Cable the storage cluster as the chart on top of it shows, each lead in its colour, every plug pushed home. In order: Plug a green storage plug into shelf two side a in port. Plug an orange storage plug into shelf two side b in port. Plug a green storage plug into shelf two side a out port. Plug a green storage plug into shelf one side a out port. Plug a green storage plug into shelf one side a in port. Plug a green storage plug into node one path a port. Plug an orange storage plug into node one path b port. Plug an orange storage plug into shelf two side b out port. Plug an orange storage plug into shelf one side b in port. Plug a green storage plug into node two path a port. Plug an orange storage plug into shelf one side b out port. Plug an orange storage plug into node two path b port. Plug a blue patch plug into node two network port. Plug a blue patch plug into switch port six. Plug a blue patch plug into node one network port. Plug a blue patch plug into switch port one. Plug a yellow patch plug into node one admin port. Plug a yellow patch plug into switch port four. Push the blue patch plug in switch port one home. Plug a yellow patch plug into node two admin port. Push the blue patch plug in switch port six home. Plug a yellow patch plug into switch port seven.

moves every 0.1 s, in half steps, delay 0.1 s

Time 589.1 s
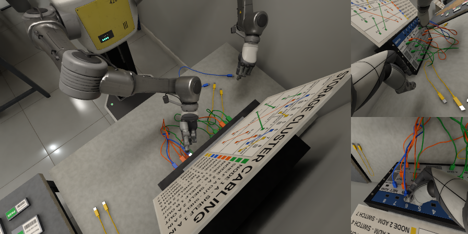C568 R508676287502501400504600501000t517540636i517561637m507549567r489547560e438602320 L574692381493597476511525596011t515469634i516430635m507453580r489457571e556604486

Rt511538482
Rt510538481
Rt510538482
Rt510538482
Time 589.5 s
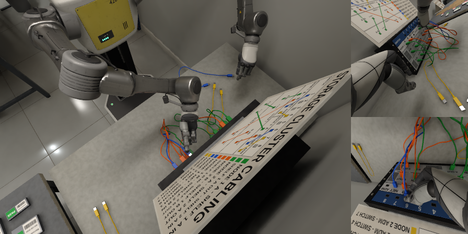C568 R508675287502501400504600501000t517540635i517562637m507549568r489547560e438602320 L573692381493597476511525596011t515469634i516430635m507453580r489457571e556603486

R500498496t510538482
R502498494t510538482
R506496490t510538482
R508496488t510538482
R508496488t510538482
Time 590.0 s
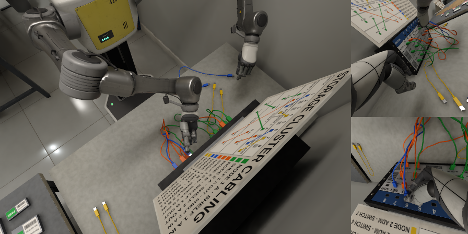C568 R508675286502501400504600501000t517541635i517562637m507549568r489547560e438603320 L573692381493597476511525596011t515469634i516430635m507453580r489457571e556604486

Rt510538482
Rt510537482
R504498490498498498500t510537482
Rt510537482
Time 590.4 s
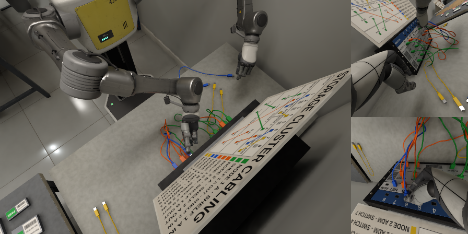C568 R509675286502501400504600501000t517541635i517562637m507549568r489547560e438603320 L573692381493597476511525596011t515469634i516430635m507453580r489457571e556604486

Rt510538482
Rt510538482
R508496486t510538482
R510496482t510537482
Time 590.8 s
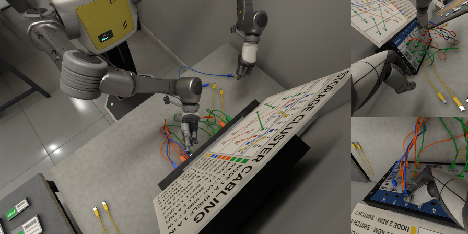C568 R509675286503501400504600501000t517541635i517562637m507549568r489547560e438603320 L573692381493597476511525596011t515469634i516430635m507453580r489457571e556604486

Rt505539481i508460479
Rt505539481
Rt505539481
R504498488t505539481
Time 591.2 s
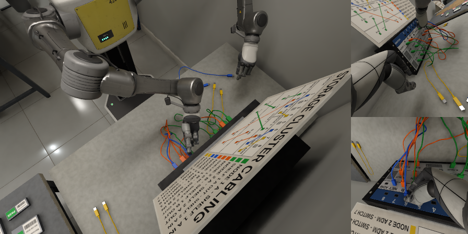C568 R510675285503501400504600501000t517541635i517562637m507549568r489547560e439603320 L573692381493597476511525596011t515469634i516430635m507453580r489457571e556604486

Rt505539481
Rt505539481
Rt505539481
R506498484t505539481
R506498482t505539481
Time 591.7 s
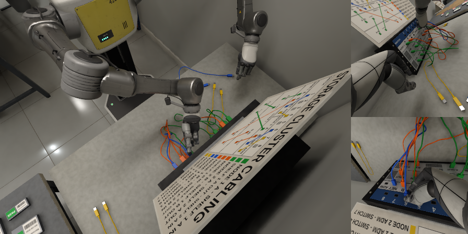C568 R510675285503501400505600501000t517541635i518562637m507549568r489547560e439604320 L573692381493597476511525596011t515469634i516430635m507453580r489457571e556604486

Rt505539481
R506498482t505539481
Rt505539481
Rt505539481
R504498484t505539481
R498498494t505539481
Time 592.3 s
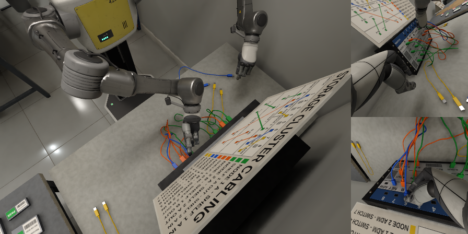C568 R510675285503501400504600501000t517541635i518562637m507549568r489547560e439604320 L573692382493597476511525596011t515469634i516430635m507453580r489457571e556604486

R494498504t505539481
R494498504t505539481
Rt505539481
Rt505540481
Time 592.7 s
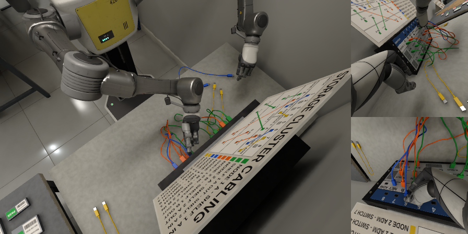C568 R510675285503501400504600501000t517540635i518562637m507549568r489547560e438603320 L574692381493597476511525596011t515469634i516430635m507453580r489457571e556604486

Rt505536484i507464482
Rt503523491i504476490 Lt500502500i500498500
Rt501507498i501493498
Rt500500499i501500500
Rt500500499i500501500
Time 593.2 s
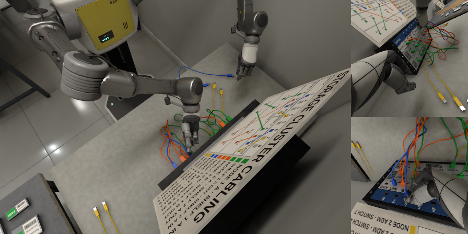C568 R510675285503500400505600501000t517539636i517563637m507549568r489547560e438603320 L574692381493597476511525596014t515471634i517428635m507453580r489457571e556603486

Rt500500499
Rt500499500i500500499
Rt499497500i500502499
Rt499495500i500504499m500500502r500498503
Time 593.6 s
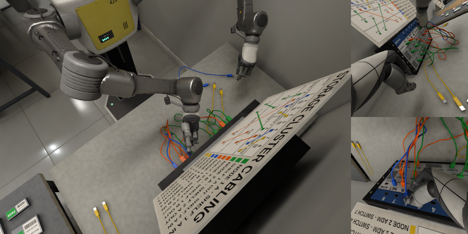C568 R510675286503500400505600500003t516538635i517565637m507549568r489547560e438603320 L573692381493597476511525596014t515471634i517428635m507453580r489457571e555603486

Rt499494499i499507498m500498507r500497507
Rt499497499i499504499m500499505r500497507
Ri500501500m499499507r500499506
Ri500498500m499501504r500500504
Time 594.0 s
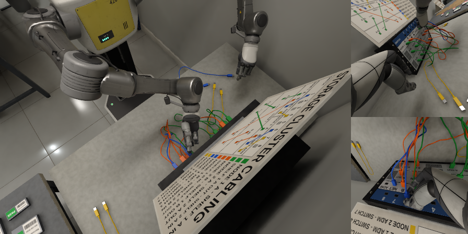C568 R510675286503500400505600500010t516533634i516570635m507548573r489543567e438603320 L574692381493597476511525596014t515471634i517428635m507453580r489457571e556603486

R496498504i500498500r500500503 L494496500
R492498522m500500502r500500502e510496510 L478494494500504500500
R489496540m500500502 L458492489500510500500e504508494
R485492554502502498500t500501500 L434488483500514500500e504506490
